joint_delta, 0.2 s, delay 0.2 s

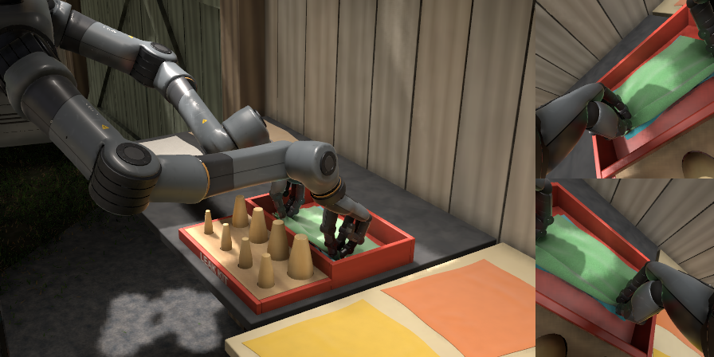R joints 29 62 -41 94 56 -53 21, 614 -334 38, -12 -3 -99, 97 22 -12, 0, tips 17 33 123, 24 48 124, 6 46 124, -14 42 56. L joints 68 7 -83 73 38 -82 100, 563 -143 35, -11 -1 -99, -97 -23 11, 0, tips 19 -44 122, 25 -59 123, 6 -50 124, -14 -43 56. Torso joints 665. Base. Camera 113 -1460 722, 27 87 -40, 95 -30 0

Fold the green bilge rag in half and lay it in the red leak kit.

R496503500504503496500500t502519494i499491496m500493496r500500500 L498497501500504496499500t500488495i500504499m500508496r500500500 B500500500
